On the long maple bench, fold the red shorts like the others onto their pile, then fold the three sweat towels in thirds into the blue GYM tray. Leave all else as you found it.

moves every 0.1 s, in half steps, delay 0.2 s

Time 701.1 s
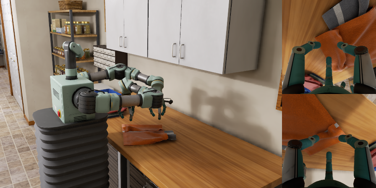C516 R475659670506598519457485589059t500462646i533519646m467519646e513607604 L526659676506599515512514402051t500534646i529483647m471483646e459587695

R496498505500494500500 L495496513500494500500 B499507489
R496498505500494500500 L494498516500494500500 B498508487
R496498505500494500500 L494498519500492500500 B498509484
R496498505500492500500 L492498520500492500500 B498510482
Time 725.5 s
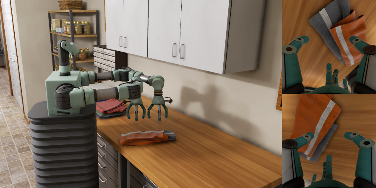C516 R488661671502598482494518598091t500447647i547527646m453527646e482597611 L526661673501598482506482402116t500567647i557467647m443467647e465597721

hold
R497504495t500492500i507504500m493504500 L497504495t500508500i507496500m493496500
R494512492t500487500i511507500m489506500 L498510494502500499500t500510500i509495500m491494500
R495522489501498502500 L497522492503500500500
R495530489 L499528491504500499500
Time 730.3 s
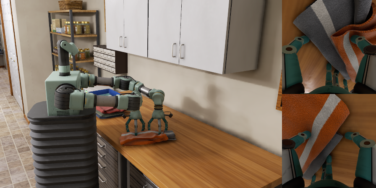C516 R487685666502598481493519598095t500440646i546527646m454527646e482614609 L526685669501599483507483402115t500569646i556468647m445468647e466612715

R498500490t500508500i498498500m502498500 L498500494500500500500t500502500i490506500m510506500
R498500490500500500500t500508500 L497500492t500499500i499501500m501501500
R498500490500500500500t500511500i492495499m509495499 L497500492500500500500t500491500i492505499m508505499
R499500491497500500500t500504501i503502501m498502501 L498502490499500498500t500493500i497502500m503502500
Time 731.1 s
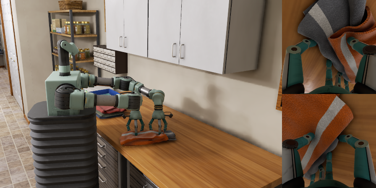C516 R488685664503597477493523597071t500449647i535520646m466520646e482612609 L526685667502598480507480402084t500560646i540477647m461477647e466612715

R499502491496500498500t500504500m490505501 L497502492498500501500t500487499i482511496m518510496
Rt500501501m484509503 L497502495497500500500t500492500i491505499m509505499
Ri509505501 L497502495t500482498i483510495m517510495
R498502497i507505501m497501500 L497502495499500498500t500495500i512493502m488494502
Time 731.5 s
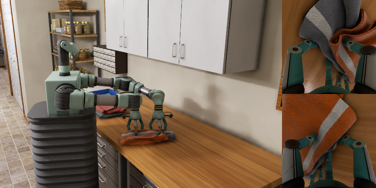C516 R488685662504596474493526596060t500456646i530517646m469518646e482612609 L526685665501598479507479402069t500550646i534480646m467480646e466613714

Ri506504501m501499500 L497502492498500501500i515492502m485492502
Ri506504501 L497502492498500501500t500499501i520489503m480489503
L499502491497500500500m490495501
L499502491497500500500t500500501i501500500m499500500
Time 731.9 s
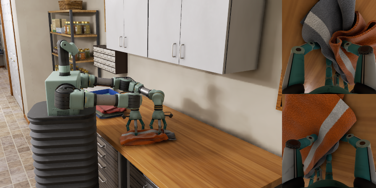C516 R488685662505596473493527596070t500457647i536521646m461522647e482611609 L526685664502597477506476403062t500543646i532481646m468481646e466613715

Ri505504501 L497502492497500500500t500502501i496502500m503502500
Ri505504501 L497502492i495503500m504503500
Lt500503501i496503500m503502500
Lt500503501i497502500m503502500
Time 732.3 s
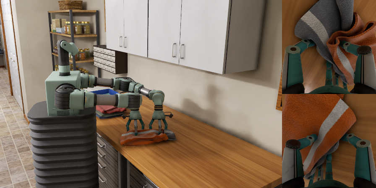C516 R488685662505596473493527596071t500457647i537521646m462522647e482611609 L527685663502597474507474404074t500541646i541476647m460477647e466614715

Lt500503501i499501500
Ri505504501 Lt500503501m502501500
hold
Lt500503500m500500499
Rt500504500i499500501m504498500 Lt500496500i496502500m504502500
R498502494499502498500t500505500i496499501m505497500 L497502495500500500500t500495500i496503500m504503500
R499502491t500505500i496498500 L497502492t500495500i496503500
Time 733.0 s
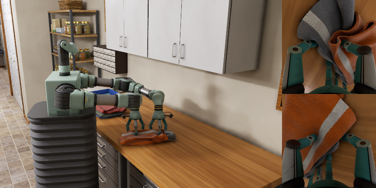C516 R488684662505596474493527596071t500457647i538521646m462522647e482611609 L527685663502596473506473404070t500543647i537478647m463479647e466614715

R498504490498500497500t500506500i495497500m505497500 L496502491497500500500t500494500i495503500m504503500
R498504490495500496500t500506500i495497500m505497500 L498502490496500501500t500494500i495503500m504503500
R498502490493500497500t500506500i496497500m505497500 L496502491494500499500t500494500i495503500m504503500
R499504491493500497500t500506500i496497500m506497500 L496502491494500499500t500494500i495503500m505503500
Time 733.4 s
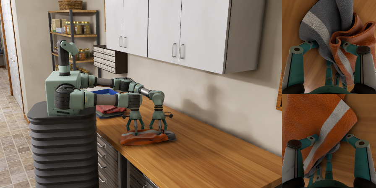C516 R488684661505596473494528596063t500460647i535520647m466519647e482611609 L527685662502596472506472404062t500539647i533481647m466480647e466615715

R498504490493500497500t500506500i496498500m506497499 L497502492493500500500t500494500i495503500
R498502490492500496500t500506500i496498500m506497499 L498502490493500500500t500493500i495504500m505503500
R499502488491500497500t500506499i496498500m507497499 L498502490493500500500t500496499i495504499m505504499
R498504490491502497500t500506499i496498500m506497499 L499502488492500499500t500499499i495504499m501501499
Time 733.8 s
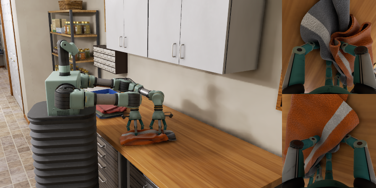C516 R488684660507595469494532595055t500464647i531517646m469517648e482610611 L527685661503595468506468405055t500535647i529482647m468481647e465616716

R498504490491502497500t500506499i496498500m506497499 L499504488490500500500i495504499e493524497
R498504490492502499500m502499499 L499504491490500500500
R499504491493500500500t500501500i496498500 Li496503500m500501500
L498502494496500498500i496503500m500500501
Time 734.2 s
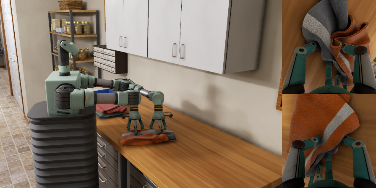C516 R488684659509592462496538592047t500469647i527515646m471516647e481609614 L527684660503593462507462408050t500534647i524485647m468481647e465618717

L498502494499500498500i496503500
Ri497498501m502499500 Li496503500
Ri497498501 Li495504500
Rt500501500i496498501
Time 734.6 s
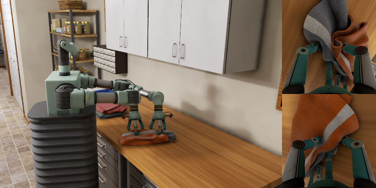C516 R488685658509591459496541591046t500469647i524514646m470517647e481609615 L527684659503591459506459409048t500535647i521487647m467481646e464620717

Ri495498500m502499499 Li495504499
Ri495497500 Li494504499
Ri494497499 Li494504499
Rm501500500
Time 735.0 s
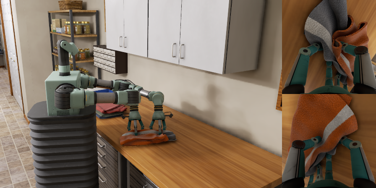C516 R488685658509591459496541591045t500469647i522512647m470517647e481609615 L527684659503591459506459409046t500535647i518489648m467481647e464620717

Ri494497500 Lt500499500i494504499
R497500495 Li494504499
Ri495497500 Li494504499
Ri494497499 Li493505498
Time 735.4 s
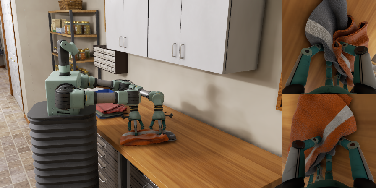C516 R488685658509591459496541591042t500469647i518510647m469517647e480609615 L527684659503591459506459409044t500535647i515491648m467481647e464620717

Ri493497499 Lt500497499i496503498m501500500
Ri494497499 Lt500491498i490507494m509504498
Ri494496499 Lt500483495i481511488m519510494
Ri493496499 Lt500476491i473516480m528515489
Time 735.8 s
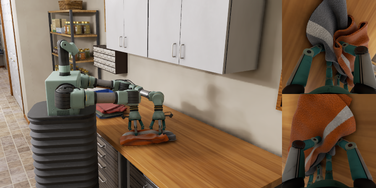C516 R488685658509591459496541591039t500469647i514508648m469518647e481609615 L527684659503591459506459409043t500536647i512493648m467481647e464620717

Lt500476491i473516480m526514489
Ri493496498 Lt500478491m521511490
Ri492496498 Lt500501500i501501500m496497503
Ri493496498 Lt500492498i491506495m506502500
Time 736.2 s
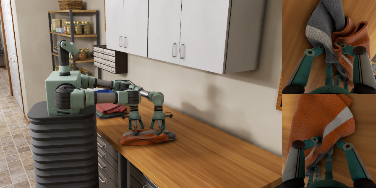C516 R488685658509591459496541591037t500468647i510506648m468518647e481609615 L527685659503591459506459409025t500530646i507495645m479489643e464620717

Ri493496498 Lt500483494i481512487m516508494
Rt500503499i496497498m503499499 Lt500477491i475516480m524513487
Rt500511496i487492491m514493495 Lm522513488
Rt500520492i478487482m524487490 Lt500494499i493504497m503501500
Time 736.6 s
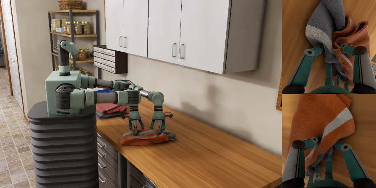C516 R488685658509591459496541591035t500468647i506504648m468518647e481609615 L527685659503591459506459409027t500531646i508494646m479488644e464620717

Rt500525490i473484477m529484486 Lt500486496i484509490m512506496
Rt500521491i479487481 Lt500478491i476514481m521511489
Rm522488489 Lt500498500i498502499m500499501
Rt500519492i480489483m522489489 Lt500489496i488508492m510505496
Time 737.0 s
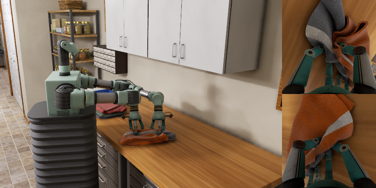C516 R488685658509591459496541591021t500474645i498499643m476513644e481609615 L527685659503591459506459409026t500531647i507495646m480489645e464620718

Lt500497499i498502499m500499501
Lt500488496i487509492m512507495
Lt500480493i478514484m521512490
Rm522489489 Lt500476490i474516479m526515485
hold
